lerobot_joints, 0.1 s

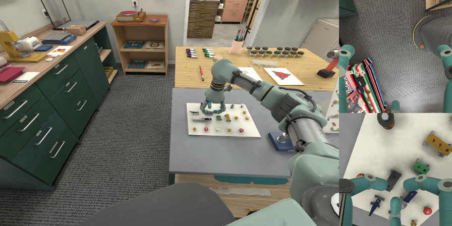R joints 66 50 -63 78 112 -115 -98, 548 -396 37, 1 0 -100, -94 34 -1, 30, tips 0 -23 133, 20 11 132, -20 12 133. L joints 4 135 5 100 -79 109 -115, 336 444 397, 0 0 -100, 0 -100 0, 142, tips 0 82 147, 71 -41 147, -71 -41 147. Torso joints 408. Base. Head -18 45. Camera 102 -25 566, 67 -22 -71, -31 -95 0
{"right_j1.pos": 65.8, "right_j2.pos": 50.4, "right_j3.pos": -62.9, "right_j4.pos": 78.4, "right_j5.pos": 111.5, "right_j6.pos": -115.4, "right_j7.pos": -97.9, "right_grip.pos": 21, "right_thumb_x.pos": 0.0, "right_thumb_y.pos": -22.8, "right_thumb_z.pos": 132.9, "right_index_x.pos": 19.6, "right_index_y.pos": 11.2, "right_index_z.pos": 132.3, "right_middle_x.pos": -20.1, "right_middle_y.pos": 11.7, "right_middle_z.pos": 132.9, "left_j1.pos": 3.5, "left_j2.pos": 134.9, "left_j3.pos": 4.9, "left_j4.pos": 99.9, "left_j5.pos": -79.4, "left_j6.pos": 109.3, "left_j7.pos": -114.7, "left_grip.pos": 100, "left_thumb_x.pos": 0.0, "left_thumb_y.pos": 82.0, "left_thumb_z.pos": 146.6, "left_index_x.pos": 71.1, "left_index_y.pos": -41.0, "left_index_z.pos": 146.5, "left_middle_x.pos": -71.1, "left_middle_y.pos": -41.1, "left_middle_z.pos": 146.5, "t1.pos": 408.3, "forward.pos": 0.0, "left.pos": 0.0, "turn_left.pos": 0.0, "pan.pos": -18.1, "tilt.pos": 45.0}

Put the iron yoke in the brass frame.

{"right_j1.pos": 65.6, "right_j2.pos": 50.2, "right_j3.pos": -62.7, "right_j4.pos": 77.9, "right_j5.pos": 111.1, "right_j6.pos": -115.1, "right_j7.pos": -98.4, "right_grip.pos": 21, "right_thumb_x.pos": 0.0, "right_thumb_y.pos": -22.7, "right_thumb_z.pos": 132.9, "right_index_x.pos": 19.4, "right_index_y.pos": 11.8, "right_index_z.pos": 132.5, "right_middle_x.pos": -20.3, "right_middle_y.pos": 11.8, "right_middle_z.pos": 133.0, "left_j1.pos": 3.5, "left_j2.pos": 134.9, "left_j3.pos": 4.9, "left_j4.pos": 99.9, "left_j5.pos": -79.4, "left_j6.pos": 109.2, "left_j7.pos": -114.7, "left_grip.pos": 100, "left_thumb_x.pos": 0.0, "left_thumb_y.pos": 82.0, "left_thumb_z.pos": 146.6, "left_index_x.pos": 71.1, "left_index_y.pos": -41.0, "left_index_z.pos": 146.5, "left_middle_x.pos": -71.1, "left_middle_y.pos": -41.1, "left_middle_z.pos": 146.5, "t1.pos": 408.3, "forward.pos": 0.1, "left.pos": 0.1, "turn_left.pos": 0.0, "pan.pos": -18.0, "tilt.pos": 45.0}
